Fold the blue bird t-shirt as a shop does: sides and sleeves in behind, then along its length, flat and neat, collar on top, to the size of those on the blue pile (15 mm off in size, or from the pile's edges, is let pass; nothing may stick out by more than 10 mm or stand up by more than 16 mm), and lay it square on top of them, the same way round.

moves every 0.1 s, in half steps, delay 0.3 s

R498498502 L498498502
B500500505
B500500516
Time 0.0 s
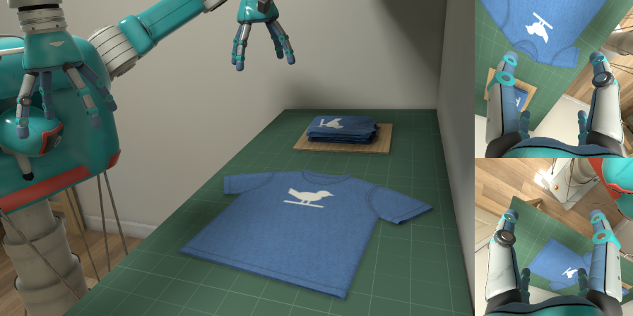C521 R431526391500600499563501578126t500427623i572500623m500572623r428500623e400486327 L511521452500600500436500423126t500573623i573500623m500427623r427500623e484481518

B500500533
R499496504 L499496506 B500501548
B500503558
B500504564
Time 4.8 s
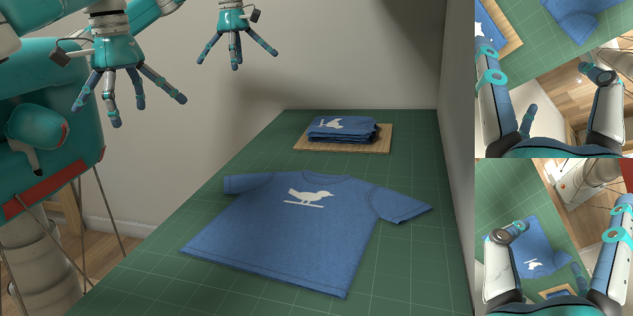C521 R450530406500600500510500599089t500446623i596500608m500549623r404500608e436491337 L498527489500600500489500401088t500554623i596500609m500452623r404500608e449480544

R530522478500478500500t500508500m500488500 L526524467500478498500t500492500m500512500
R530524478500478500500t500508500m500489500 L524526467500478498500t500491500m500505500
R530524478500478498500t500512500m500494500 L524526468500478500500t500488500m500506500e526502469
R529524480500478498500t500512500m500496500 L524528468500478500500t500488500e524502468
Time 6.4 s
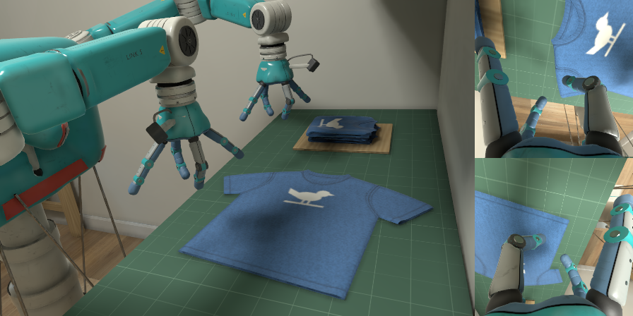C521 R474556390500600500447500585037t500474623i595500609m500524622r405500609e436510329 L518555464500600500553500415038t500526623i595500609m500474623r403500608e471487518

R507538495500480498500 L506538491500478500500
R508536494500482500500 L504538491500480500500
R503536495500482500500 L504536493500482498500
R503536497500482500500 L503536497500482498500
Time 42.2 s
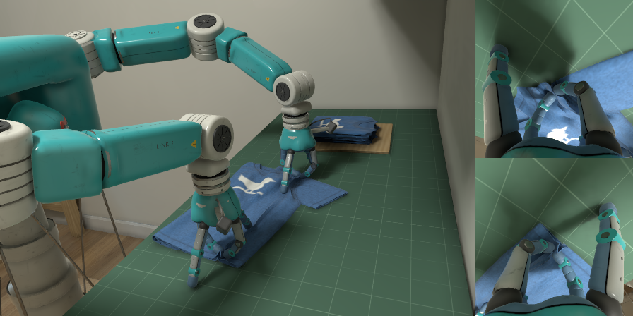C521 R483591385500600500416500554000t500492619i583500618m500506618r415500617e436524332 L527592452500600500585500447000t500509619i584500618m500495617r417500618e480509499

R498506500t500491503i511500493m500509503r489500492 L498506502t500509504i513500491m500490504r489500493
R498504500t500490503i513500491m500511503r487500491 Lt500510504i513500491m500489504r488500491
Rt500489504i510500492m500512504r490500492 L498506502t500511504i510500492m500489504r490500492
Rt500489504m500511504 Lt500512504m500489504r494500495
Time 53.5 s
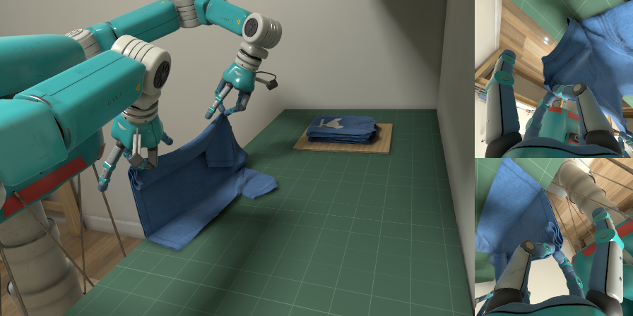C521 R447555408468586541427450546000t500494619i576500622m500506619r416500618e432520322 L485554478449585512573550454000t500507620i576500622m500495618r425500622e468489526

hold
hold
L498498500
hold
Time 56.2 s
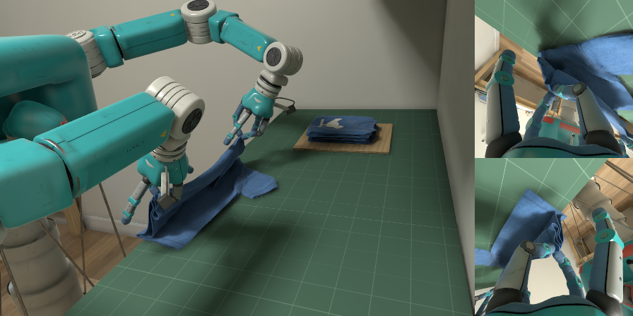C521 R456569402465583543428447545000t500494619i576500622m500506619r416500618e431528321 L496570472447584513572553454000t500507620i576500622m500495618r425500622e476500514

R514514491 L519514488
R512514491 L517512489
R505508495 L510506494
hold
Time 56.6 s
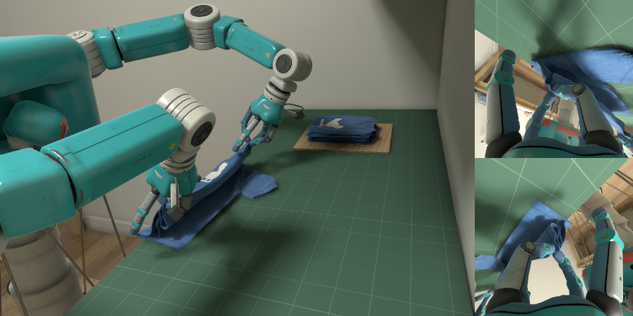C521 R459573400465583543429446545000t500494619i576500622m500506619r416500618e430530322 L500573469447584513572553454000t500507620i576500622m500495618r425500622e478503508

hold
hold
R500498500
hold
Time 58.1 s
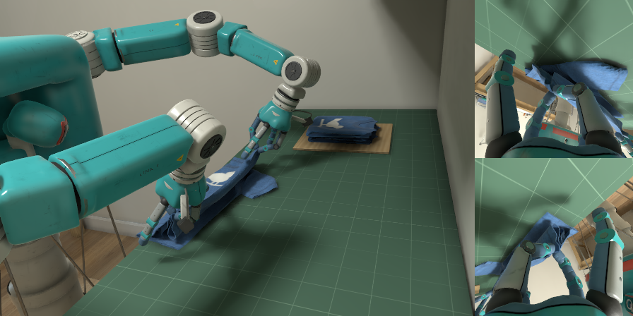C521 R463577397466584542428448546000t500494619i576500622m500506619r416500618e431531323 L505577466448584512572552454000t500507620i576500622m500495618r425500622e480507503

R512506492497498497500 L514506491497500495500
R514504491497498497500 L516504491497500493500
R514502491497500497500 L515504489497500493500
R514502491497500495500 L515504489497502493500
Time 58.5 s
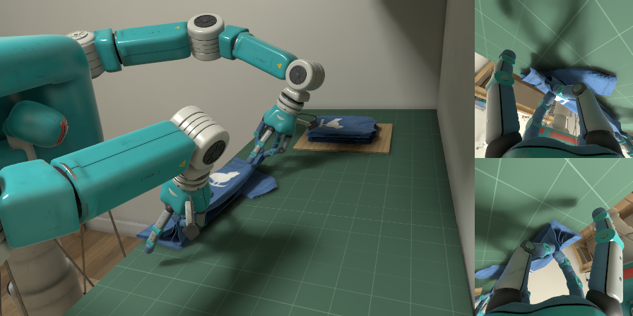C521 R465580396468586540427450547000t500494619i576500622m500506619r416500618e431532324 L508580464450586512574549454000t500507620i576500622m500495618r425500622e480509500

R514504491495500495500 L515504489497502493500
R512504491 L517504489497500493500
R512504491497500497500 L517504489495500493500
R512502491497498497500e505490505 L514502491497500493500
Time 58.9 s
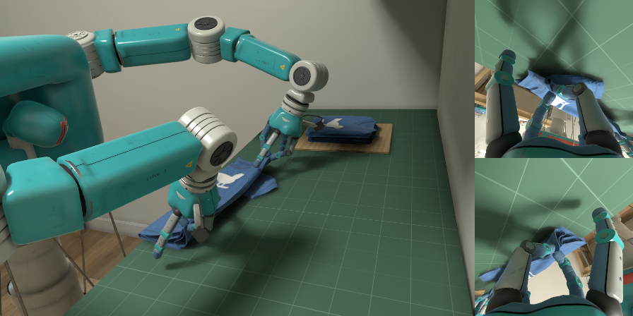C521 R469581394470587538425453547000t500494619i576500622m500506619r416500618e431531325 L512582462454588510576545452000t500507620i576500622m500495618r425500622e480511497

R512500492497498497500 L512502492497500493500
R512500492497500495500 L512502492497502493500
R512502491 L512500492497500493500
R512502491497500497500 L512500491497500493500
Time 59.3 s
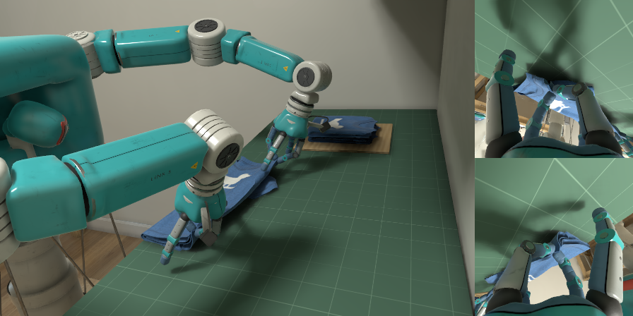C521 R472583392471589536424456548000t500494619i576500622m500506619r416500618e432530326 L515583460458590508577541451000t500507620i576500622m500495618r425500622e481512494

R512500492497500497500 L512500491497500493500
R510500492497500497500 L512502492497500493500
R510500492 L512502492497500493500
R512500492497500497500 L510502490497502495500
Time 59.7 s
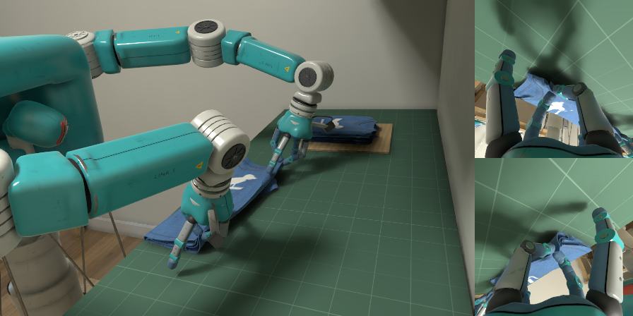C521 R475584390473590534423459549000t500494619i576500622m500506619r416500618e433529327 L519584457463593507579535450000t500507620i576500622m500495618r425500622e481512492

R512500494 L510500492497502495500
R505500495498498498500 L507498497
hold
hold
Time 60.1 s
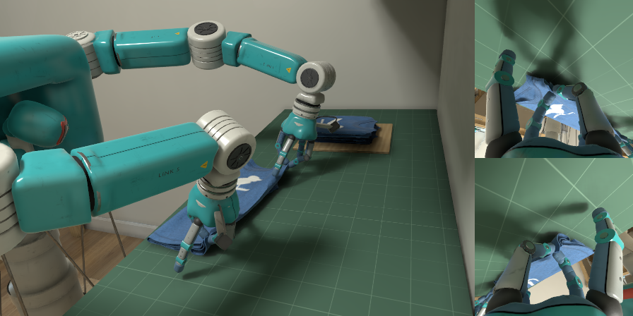C521 R478584388475592532422462550000t500494619i576500622m500506619r416500618e433529328 L522585455467594505580531449000t500507620i576500622m500495618r425500622e481513490

L498498500
hold
hold
hold
hold
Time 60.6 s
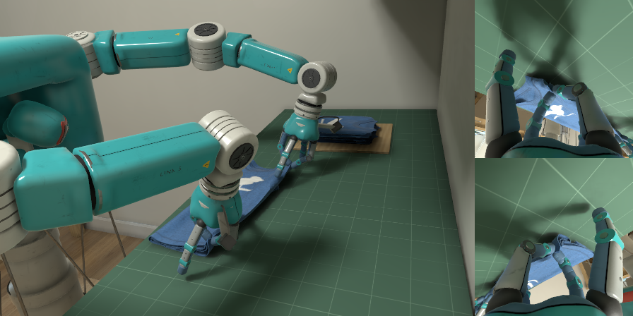C521 R479585387476592531421463549000t500494619i576500622m500506619r416500618e433529328 L523585455468595504581530449000t500507620i576500622m500495618r425500622e481514489

R502498498 L500498500498500498500
R505500497 L502498498
R507500495498500500500 L503500497501500496500
R510500494496500499500 L503500495501500496500
R510502494 L505500495499500496500
R510502494498500500500 L507502495499500496500
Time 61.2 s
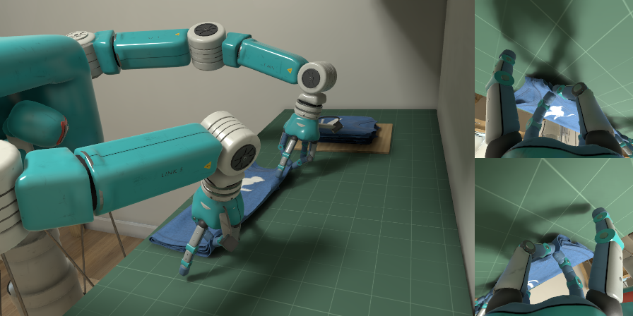C521 R480585387476592531422463549000t500494619i576500622m500506619r416500618e434529329 L523586454469595504581528449000t500507620i576500622m500495618r425500622e481514489

R510502494497500497500 L505502495499500496500
R510502494 L503500497501500496500
R508500494498500500500 L502500498501500496500
R507500495498500500500 L503500497
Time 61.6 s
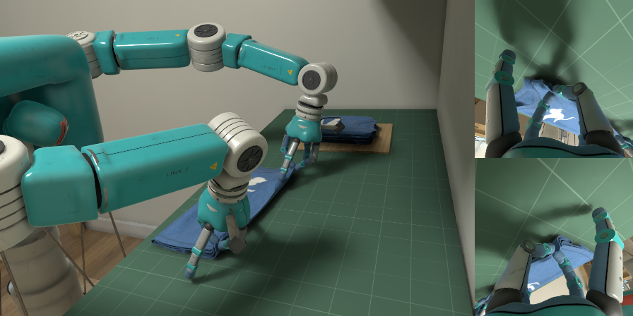C521 R483586385476593529421464550000t500494619i576500622m500506619r416500618e434529331 L525587453472596504582526449000t500507620i576500622m500495618r425500622e481514488

R502498498 L502498498
hold
hold
hold
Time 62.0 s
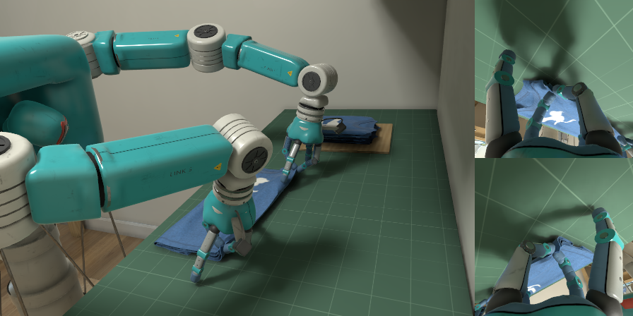C521 R484587384477593527421466551000t500494619i576500622m500506619r416500618e435528332 L526587452474596504582524449000t500507620i576500622m500495618r425500622e481515487

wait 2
Rt500520484i502500499m500471473r498500499 Lt500479483i502500499m500528474r497500499
Rt500509495i510500495m500484490r496500497 Lt500490494i511500494m500515490r489500494
R500496500t500493502i516500491m500506502r492500494 Lt500507502i514500492m500493503r484500490
R500494500t500490504i515500491m500510504 L498494500t500510504i518500488m500489505
R500492500t500483504i511500492m500518505r493500495 L500492500t500516503i511500492m500480505r489500492
R498492498t500489503i506500495m500513504r494500495 L500490500t500510502i508500494m500487503r492500494
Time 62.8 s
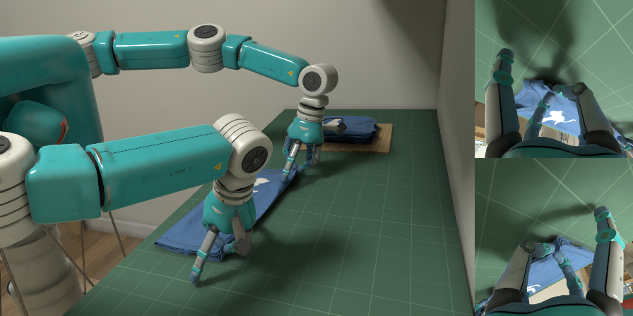C521 R484587384477593527421466551000t500493619i578500621m500506619r415500617e435528332 L526587453474596504582524449000t500507620i578500621m500495619r422500621e480515487

R498488498498500498500t500491501m500511502r495500496 L500488500498502498500t500508500m500489501
R500484500t500492500i503500497m500510500 L498484502t500509500m500490500
R500482500497500495500i503500497 L500480502498500498500
R498480500495500493500i503500497 L500480500497500495500
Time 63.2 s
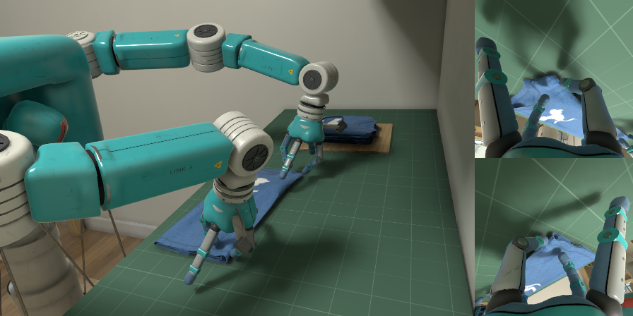C521 R485586383477593527421466551029t500478624i593500611m500520623r406500611e435528332 L526586452474597504582524449028t500521623i595500610m500480623r405500610e480514487

R498476498494500490500i502500498 L498476500497500495500e501476515
R500472500494498490500 L500472502497500495500i502500498
R500472498494498490500 L500472502495500495500
R500472498494500490500i502500498 L500472500495500495500
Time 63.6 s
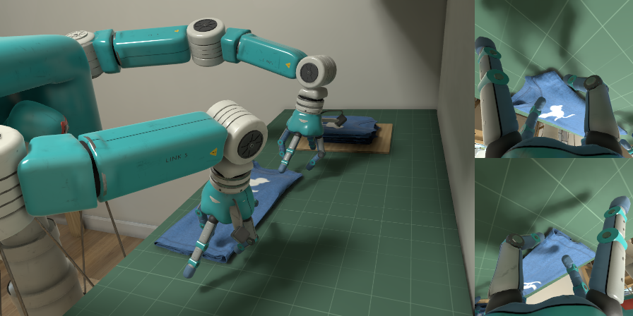C521 R485582383481595525419471552044t500471623i593500611m500528623r404500609e435526330 L527583452477597502583521448044t500529623i595500610m500472623r404500609e481511490

R500472500494500490500 L500472500497500493500
R500472500494500490500i502500498e500474492 L500472500497500493500
R500472500495500493500i502500498 L500474502497500495500
R500474500495500493500i504500496 L500474502497500495500
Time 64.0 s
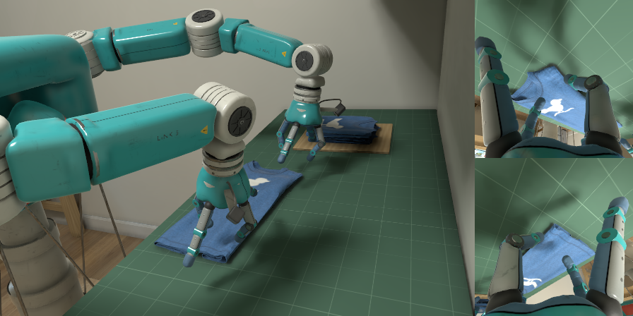C521 R485577383488597520417479552045t500471623i592500612m500529623r404500608e435522328 L527577452481598499583516447045t500529623i595500610m500471623r404500609e480506494

R500478498495500493500 L498478500
R498482498495500493500 L498480500498500498500
R498486500 L498486500498500498500
hold
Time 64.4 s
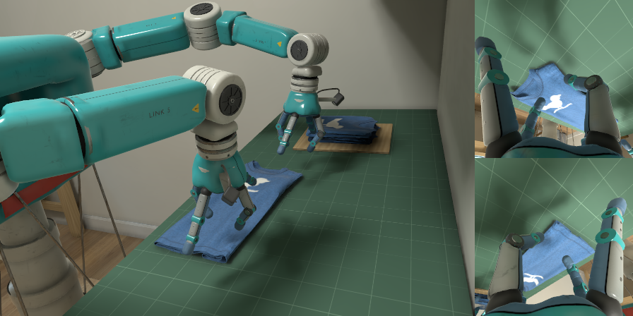C521 R486571382494599516416487553045t500471623i591500613m500529623r404500608e435517326 L527572452485599497584511447045t500529623i595500610m500471623r404500609e480502497

hold
hold
B500500503
B500500512
B500500526
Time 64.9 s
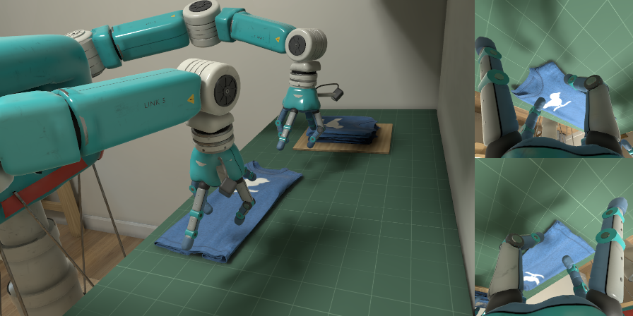C521 R486569382497599514416490553045t500471623i592500612m500529623r404500608e434515325 L527570452486599497584510447045t500529623i595500610m500471623r404500609e480500498

L499496504 B500501540
R499496504 B500502550
L500498502 B500504557
L500498502 B500506564
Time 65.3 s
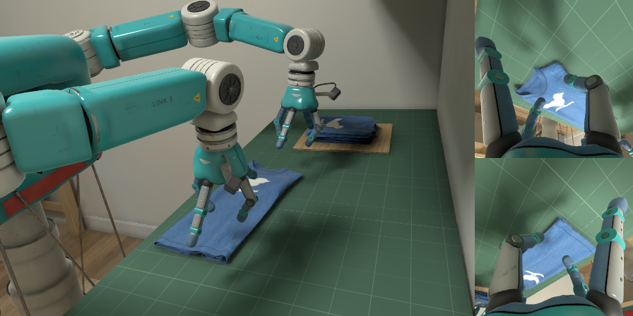C521 R487570386496599514414489550045t500471623i592500612m500529623r404500608e438515327 L526570457486599496586510450045t500529623i595500610m500471623r404500609e477500502

R500498502 B500509568
L498498502 B500511571
B501514572
B502517569
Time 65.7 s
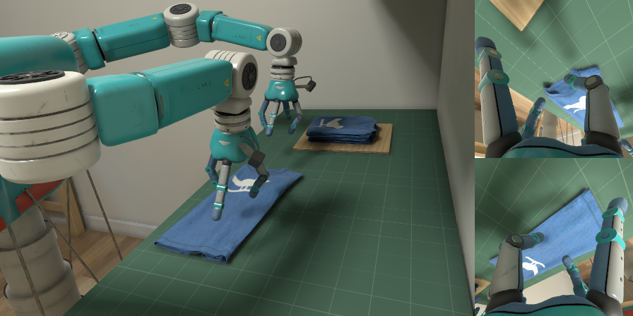C521 R492569405494599513407489534045t500471623i592500612m500529623r404500608e454515339 L518570482487599494593510465045t500529623i595500610m500471623r404500609e462501517

B502520565
B503522556
B503525548
L502498500 B503527536
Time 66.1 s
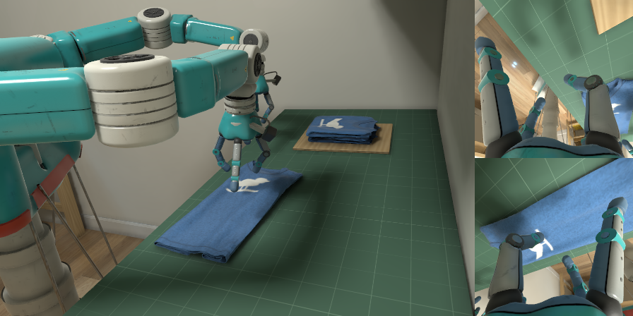C521 R494569430491599512401489513045t500471623i592500612m500529623r404500608e471515357 L502570511489599491599510487045t500529623i595500610m500471623r404500609e439500533

B503529524
B502530514
L498496500
R498496498
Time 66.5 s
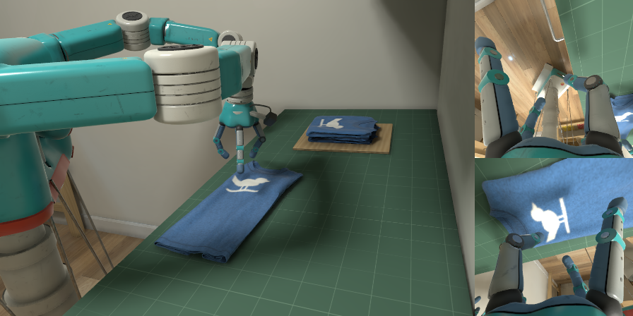C521 R493570447489599510401489498045t500471623i592500612m500529623r404500608e482515372 L489570528490599489599510502045t500529623i595500610m500471623r404500609e422501540

hold
L500498500
R498498498
hold
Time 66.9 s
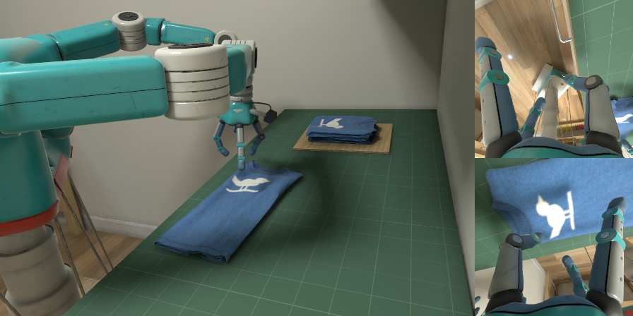C521 R493569450489599510401489494045t500471623i592500612m500529623r404500608e484515374 L486570532490599489599510505045t500529623i595500610m500471623r404500609e420501541

hold
hold
R502496492500506500500t500497500m500503500 L496498491500496500500t500502500m500497500 B500500500
R503496486498514500500 L492498482500494500500
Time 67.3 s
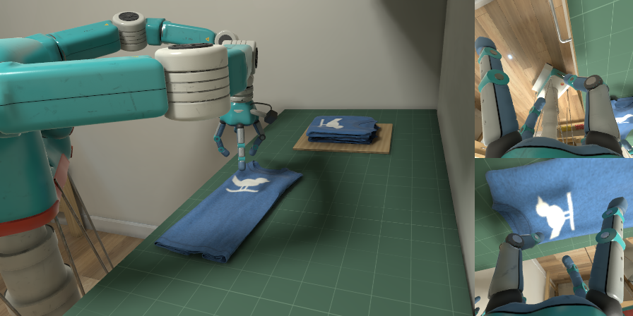C521 R493570450489599510401489494045t500471623i592500612m500529623r404500608e484515374 L486570532490599489599510505045t500529623i595500610m500471623r404500609e420501541

R502496484498518500500 L491496477502492498500t500502500
R506498481498520500500 L492498473502492498500m500499500
R509498479500520502500 L492500473502490500500
R507496479500522502500 L492498472502490500500
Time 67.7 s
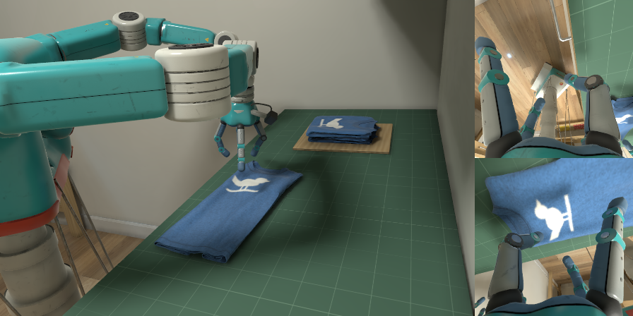C521 R493569449489599510401489499048t500469623i592500612m500531623r404500608e484515373 L486570530490599489599510508048t500531623i595500610m500469623r404500609e420500541

R507496479498524500500 L489498469502488498500
R507498479498526500500 L487498466500488498500
R507498479498526500500 L488498464500488500500
R507498479498528500500 L490500465502486500500
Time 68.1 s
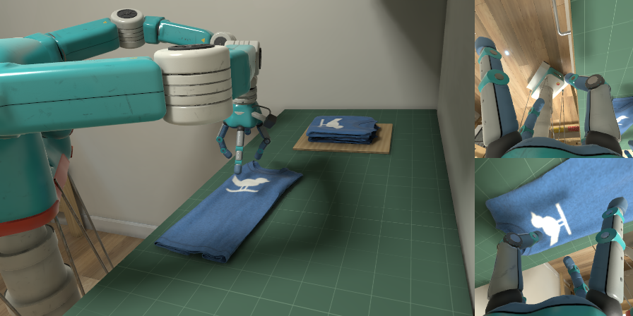C521 R495569445490599510402489516050t500468623i592500612m500532623r404500608e485515368 L484571524491599490598510515050t500532623i595500610m500468623r404500609e419498542

R507498477498530502500 L490500463502486498500
R507498477498530502500 L488498460502486498500
R507500477496530501500 L487498460502486498500
R505500477496530501500e501492480 L487498458502486500500
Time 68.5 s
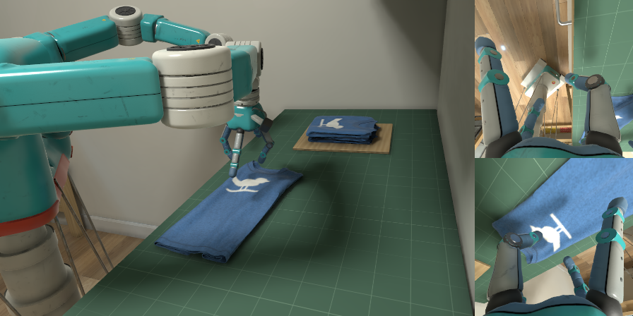C521 R497570441492599511406489533050t500468623i592500612m500532623r404500608e485515364 L482571517493599490597509523050t500532623i595500610m500468623r404500609e419496542

R507500477498532500500 L487500458502484500500
R507500479498534500500 L487500456502484498500
R505502479498534502500 L487498456502484498500
R506502481498534502500 L487498456502484498500
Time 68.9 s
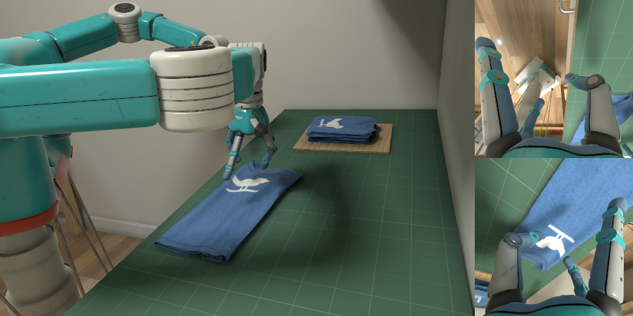C521 R499570435494599510418490556050t500468623i592500612m500532623r404500608e485514359 L479571508494599491593508535050t500532623i595500610m500468623r404500609e420494540

R506502481496534499500 L486498454502484498500
R506502481496534499500 L486500454502484498500
R504504482498534502500 L485500456502484498500e513486478
R504504484498534502500 L487498456502484500500
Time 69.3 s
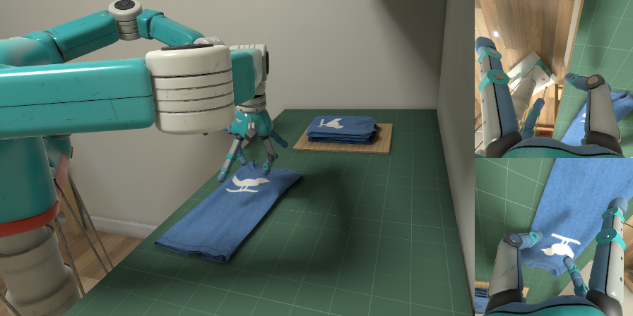C521 R501571431496599509436490576050t500468623i592500612m500532623r404500608e485514355 L477572498496600493588507547050t500532623i595500610m500468623r404500609e421492538

R506504485498534500500 L488498454502486500500
R504504484498534500500 L487500456502486498500
R503506486496534501500 L487500456502484498500
R503506488496532501500e500498500 L487500456502484498500
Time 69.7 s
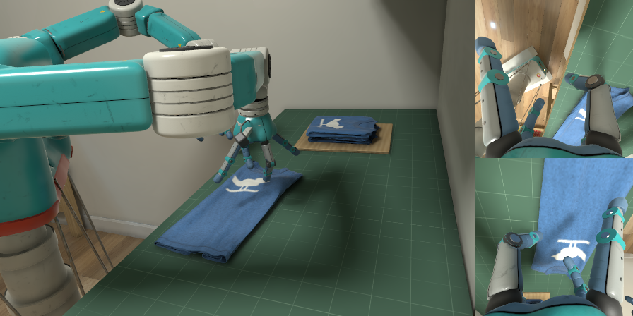C521 R503572427498600508458492590050t500468623i592500612m500532623r404500608e485514353 L474572488497600494582506557050t500532623i595500610m500468623r404500609e424489533

R502506490498532502500e500496498 L487498458502486498500
R502504490498532500500 L487498458502486498500
R500506492498530500500 L487500458502486498500
R499506494498530500500 L488498460502486498500
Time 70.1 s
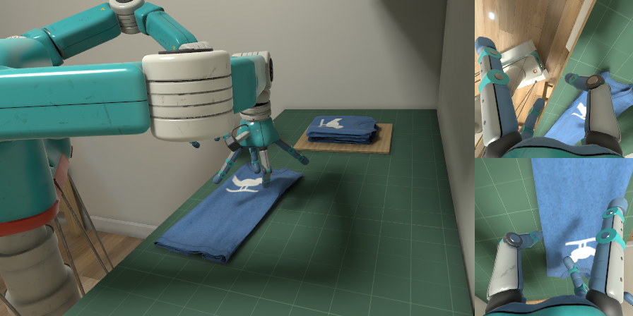C521 R504574424499600505482495598050t500468623i592500612m500532623r404500608e485515351 L471573478498600496574504567050t500532623i595500610m500468623r404500609e427487528

R501506494498530502500 L488498460500486500500
R501506494498528502500 L488498462500486500500
R499506496498528500500 L490498465502488498500
R499506496498526500500 L492498465502488498500
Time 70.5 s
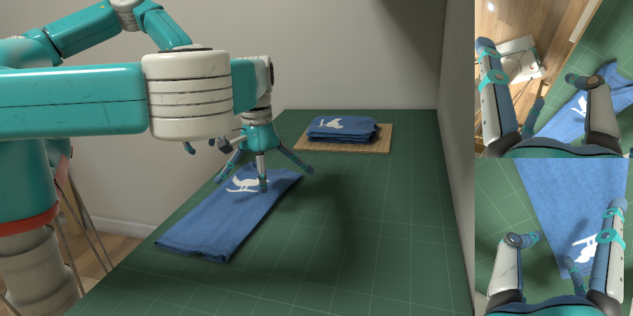C521 R504576422500600504506496600050t500468623i592500612m500532623r404500608e485515351 L469573469499600498567502574050t500532623i595500610m500468623r404500609e430486522

R498506498498524500500 L489500467500488500500
R500506498498522500500 L490498471500490500500
R500506498498522502500 L490498471502490498500
R498504498498520502500 L492498473502490498500
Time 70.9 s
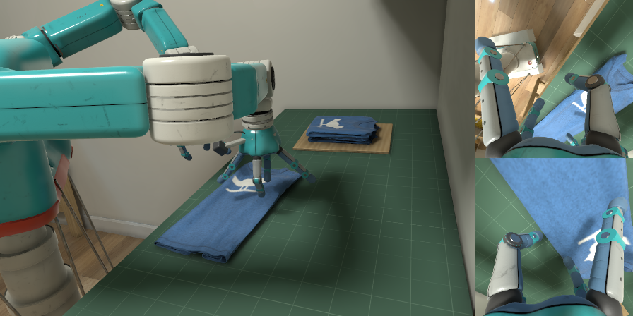C521 R505578421500600502528498596050t500468623i592500612m500532623r404500608e485516351 L467573461500600499559501581050t500532623i595500610m500468623r404500609e432485516

R498504500498518500500 L493498478502492500500
R498504500500514500500 L494498480500494500500
R498500500500508500500 L495498487
hold
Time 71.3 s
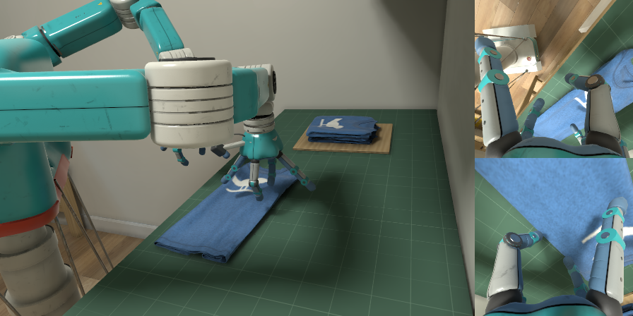C521 R505580421500600500543500590050t500468623i592500612m500532623r404500608e485517352 L465573455500600500552500585050t500532623i595500610m500468623r404500609e433484511

hold
hold
R498502500
R498508500
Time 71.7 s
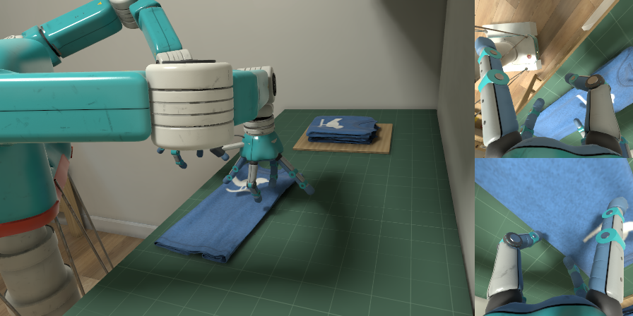C521 R505581421500600500550500587050t500468623i592500612m500532623r404500608e485518352 L464574453500600500550500587050t500532623i595500610m500468623r404500609e434484508

R500512502
R500514502
R500516502
R500514502
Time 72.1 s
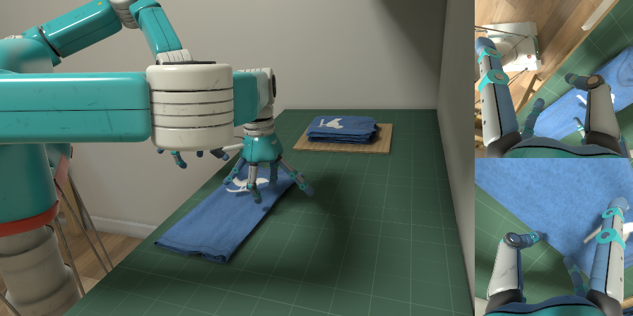C521 R505582421500600500549500587050t500468623i592500612m500532623r404500608e485518352 L464574453500600500550500587050t500532623i595500610m500468623r404500609e434484508

R500512502
R498510502
R498504500
hold
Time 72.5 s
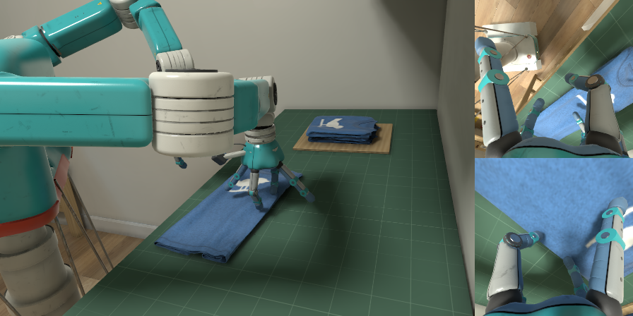C521 R505586421500600500549500587050t500468623i592500612m500532623r404500608e485521353 L464574453500600500550500587050t500532623i595500610m500468623r404500609e434484509

hold
hold
R498498500
R498502500
